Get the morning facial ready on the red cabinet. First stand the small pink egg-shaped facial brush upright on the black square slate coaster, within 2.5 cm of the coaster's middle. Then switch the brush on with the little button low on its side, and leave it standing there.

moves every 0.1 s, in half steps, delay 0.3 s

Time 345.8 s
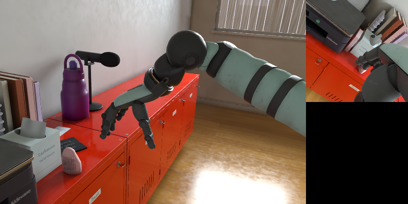C519 R489570382500600500408500538096t515488623i526605624m505606625r484606622l460602603e577541336

hold
B500498500
B500492500
B500485500
B500477500
B500470500
B500463500
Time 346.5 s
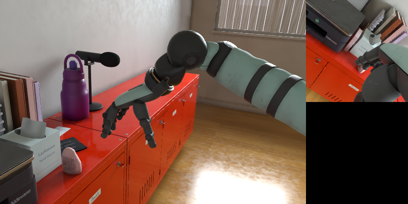C519 R490570384500600500408500538096t515488623i526605624m505606625r484606622l460602603e577541337

B500457500
B500451500
B500446500
B500442500
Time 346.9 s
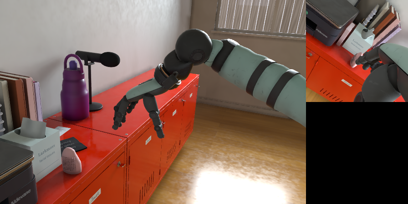C519 R496570397500600500408500538096t515488623i526605624m505606625r484606622l460602603e582541349

B500438501
B500435501
B500433500
B500431500
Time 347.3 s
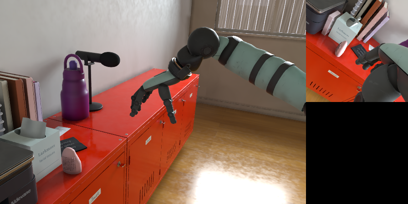C519 R504570417500600500408500538096t515488623i526605624m505606625r484606622l460602603e591541371

B500430500
B500431500
B500432500
B500434500
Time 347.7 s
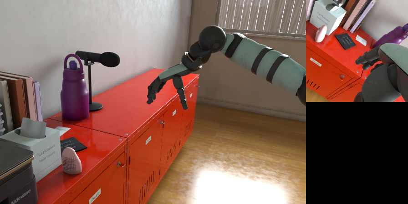C519 R517570449500600500408500538096t515488623i526605624m505606625r484606622l460602603e602541399

B500436500
B500439500
B500443500
B500449501
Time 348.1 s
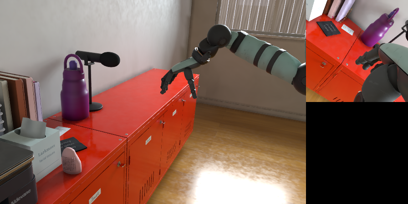C519 R528570477500600500408500538096t515488623i526605624m505606625r484606622l460602603e614541427

B500454501
B499460500
B499466500
B500473500
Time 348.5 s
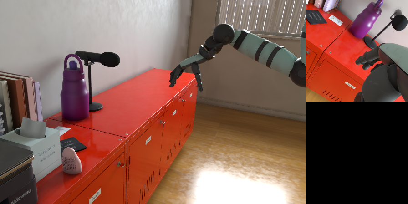C519 R538570499500600500407500538096t515488623i526605624m505606625r484606622l460602603e624541451

B500480500
B500487500
hold
hold
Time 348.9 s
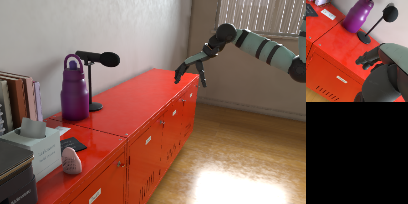C519 R543570513500600500407500538096t515488623i526605624m505606625r484606622l460602603e630541465

hold
hold
hold
hold
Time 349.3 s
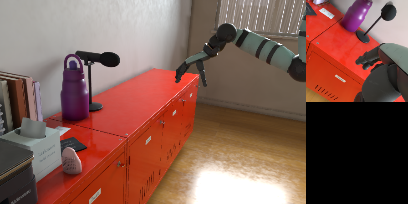C519 R544570514500600500407500538096t515488623i526605624m505606625r484606622l460602603e631541468

R484492484503490501500t500503501i500497501m500497500r500497500l500498501
R465482465507478502500t500506501i499494501m500493500r501494500l501495502
R451476453509470503500t500509501i499491501m500490500r501491500l501493503
R447476448509466503500t500511500i499490500m500489500r501490500l501494503
R444476447509466503500t500511500i499490500m500489500r501489500l501495503
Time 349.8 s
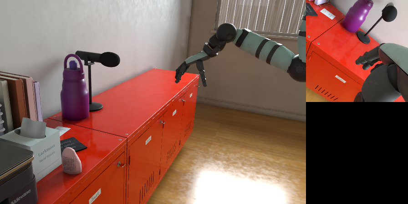C519 R543570513500600501406500535096t515488623i526605625m505606625r484606622l460602603e631541469

R444474447508466506500t500504501i500499500m500499500r501494500l501495502
R446474444508464506500t500518500i499491500m500494500r501494500l501493502
R444474447510466505500t500503500i500498500m500498500r500499500l500501500
R444474447511466507500i500497500m500495500r500497500l500500501
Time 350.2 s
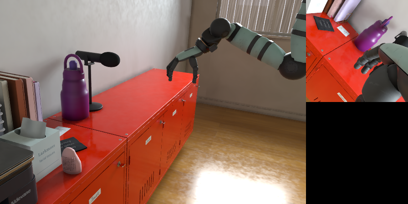C519 R531564502496600509401495511076t515501624i525592626m505593625r485593622l462594607e624540474

R446474444509466508500t500503500i500497500m500496500l500498501
R446474446509466508500t500498500i500499500m500499500
R444472447509466509500t500498500
R446474446509466509500m500501500
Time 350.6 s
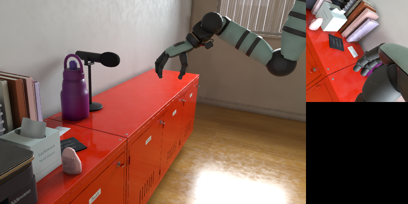C519 R519558490489598515402491484065t515509625i524588626m505589625r485589622l462592608e614539478

R446472444509466509500
R444472447509466509500
R444472447509466509500
R444472447510468511500
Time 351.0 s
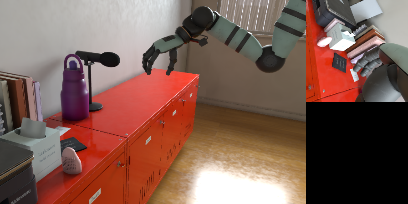C519 R506552478478596518410488458065t515507625i524587626m505587625r486587622l463588609e604536479

R444472447509468514500
R446474446508466512500
R444472447508468512500
R444472445509468514500
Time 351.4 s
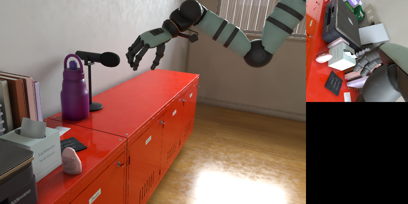C519 R493545466466592519425486435066t515506625i524587626m505587625r486587622l463588610e593532479

R446474446509468516500
R444472447508468516500
R444472447507468515500
R442472447508468516500
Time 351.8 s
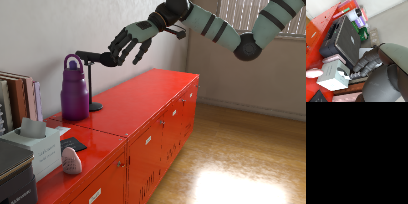C519 R481539453453587515446485417066t515506625i524587626m505587625r486587622l463588610e582526478

R444472447506468517500
R448474450505470515500
R451476453505472515500
R460480461504478513500
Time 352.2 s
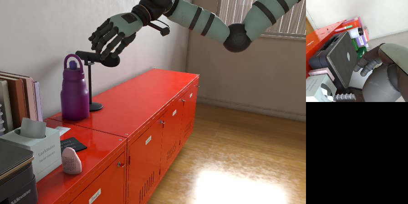C519 R467533441440580507470486406066t515506625i524587626m505587625r486587622l463588610e571519475

R469484470504484511500
R482492485
R495498497499498503500
hold
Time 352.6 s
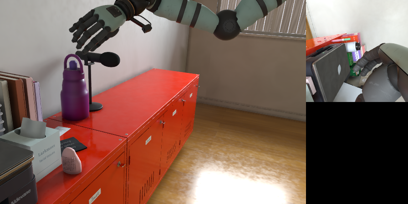C519 R456527430432573496492487401066t515506625i524587626m505587625r486587622l463588610e561509473

hold
hold
R500504500
R500512500e498510501
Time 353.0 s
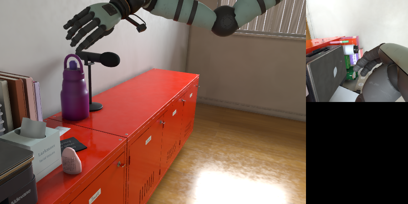C519 R454526428429571494496487401066t515506625i524587626m505587625r486587622l463588610e559507473

R500520500e498520501
R500528500e498528501
R500534500e498534501
R502542499e500538500
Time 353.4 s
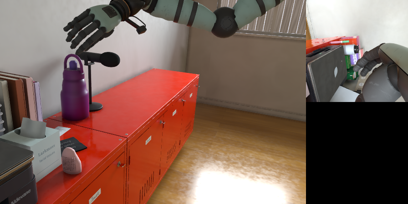C519 R454528428429571494496487401066t515506625i524587626m505587625r486587622l463588610e559508473

R500548500e502540499
R500546500e500538500
R500536500e498536501
R500532500e498536501
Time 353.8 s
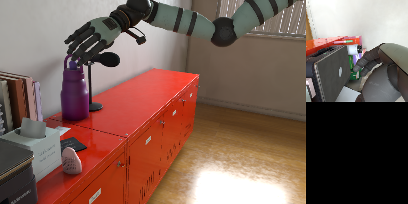C519 R454537428429571494496487401066t515506625i524587626m505587625r486587622l463588610e559515473

R500536500e498536501
R502538499e498536501
R500538500e498536501
R500538500e498536501
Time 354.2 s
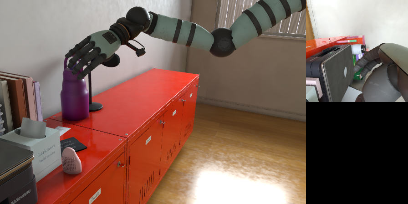C519 R454545428429571494496487401066t515506625i524587626m505587625r486587622l463588610e559524473

R500536500e498536501
R500536500e498536501
R500536500e498536501
R500536500e498536501
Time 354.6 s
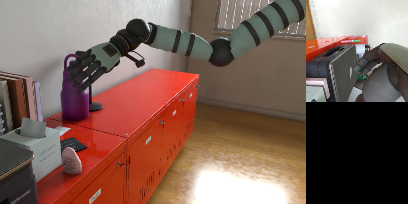C519 R454554428429571494496487401066t515506625i524587626m505587625r486587622l463588610e560532473

R500536500e498536501
R500536500e498536501
R500538500e498536501
R500538500e498536501
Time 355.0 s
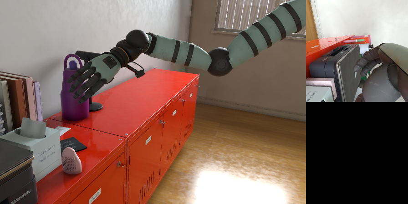C519 R454562428429571494496487401066t515506625i524587626m505587625r486587622l463588610e560541473

R500536500e498536501
R500536500e498536501
R500536500e498536501
R500536500e498536501
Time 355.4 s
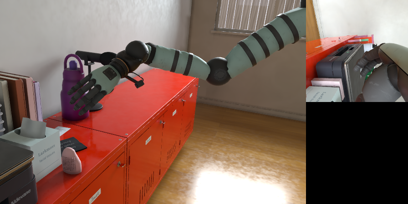C519 R454571428429571494496487401066t515506625i524587626m505587625r486587622l463588610e559549473

R500538500e498536501
R500536500e498536501
R502536499e498536501
R500536500e498536501
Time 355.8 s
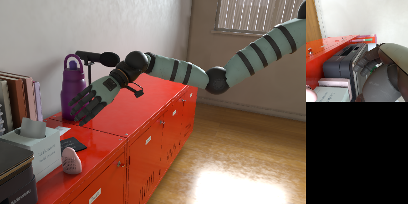C519 R454579428429571494496487401066t515506625i524587626m505587625r486587622l463588610e559557473

R500536500e498536501
R500536500e498536501
R500536500e498536501
R500538500e498536501
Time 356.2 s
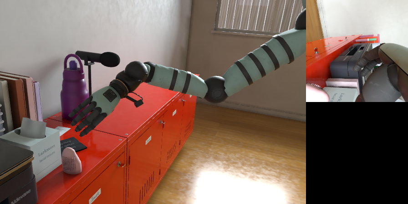C519 R454587428429571494496487401066t515506625i524587626m505587625r486587622l463588610e559565473

R500536500e498536501
R500534500e498536501
R500528500e496534501
R500522500e496528501
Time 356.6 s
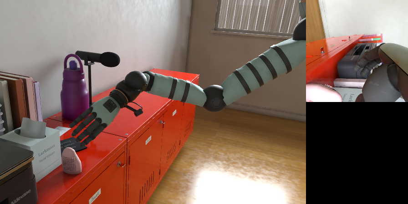C519 R454595428429571494496487401066t515506625i524587626m505587625r486587622l463588610e559574473

R500512500e496516501
hold
R500502500
hold
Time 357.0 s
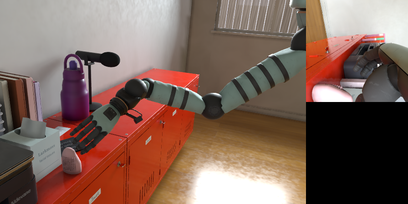C519 R454601428429571494496487401066t515506625i524587626m505587625r486587622l463588610e559581473

hold
hold
R485512499t500501500m500498500r500498500l500499500
R469526496501500497500t500504500i500497500m500495500r500495500l501496500
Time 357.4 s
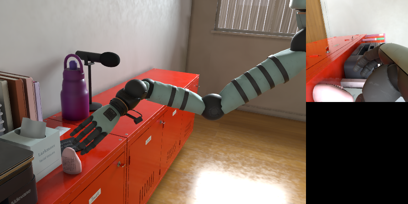C519 R454601428429571494496487401066t515506625i524587626m505587625r486587622l463588610e559582473

R460532494
R458534495t500504500i500496500m500495500r500495500l501497500
R465536497t500504500i500496500m500495500r500495500l501496500
R472532497i500496500m500495500r500495500
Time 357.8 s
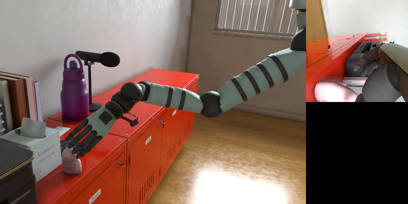C519 R450605427430571494496488401061t515508625i524585626m505584625r486584622l464585610e557580472

R476524497t500504500i500496500m500495500r500495500l501497500
R480516498t500504500i500495500m500495500r500495500l501497500
R489510499t500504500i499495500m500495500r500495500l501497500
Rt500504500i499494500m500495500r500495500l501497500
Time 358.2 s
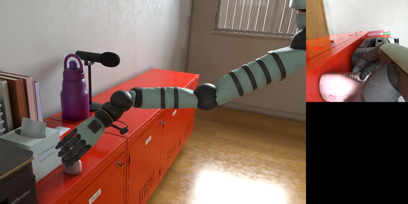C519 R442612426430572494496488401052t515513625i524581626m505579625r486578622l465580610e552572471

Rt500504500i499494500m500495500r500495500l501497500
Rt500505500i499493500m500495500r500495500l501497500
Rt500501500i499493500m500495500r500495500l501497500
Ri499493500m500495500r500495500l501497500
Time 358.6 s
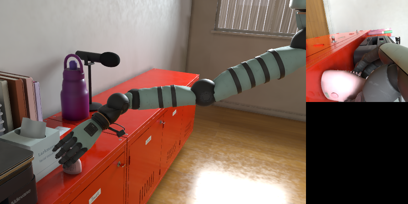C519 R440614426430571494496488401041t515517625i523574626m505572625r487572622l466577610e549568470

Ri499493500m500495500r500495500l501497500
Ri499493500m500495500r500495500l501496500
Ri500498500m500495500r500495500l501496500
Ri500499499m500495500r500495500l501496500
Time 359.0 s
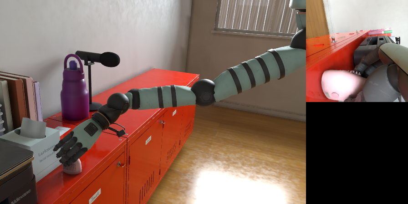C519 R440614426430571494496488401033t515518625i522566626m505566625r488566622l467573610e549568470

Rm500495500r500495500l501495500
Rm500494500r500494500l501494500
Rt500507499i500496499m500499499l502493500
Rt501513498i499493499m500499499l502491500
